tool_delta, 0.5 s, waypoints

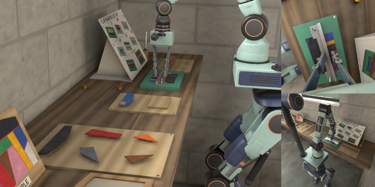R 99 481 1883, 0 100 0, -98 0 19, 26. Base. Camera 525, 1 30 96, 100 -2 0

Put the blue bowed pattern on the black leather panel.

R545510470500500500534 B500500500
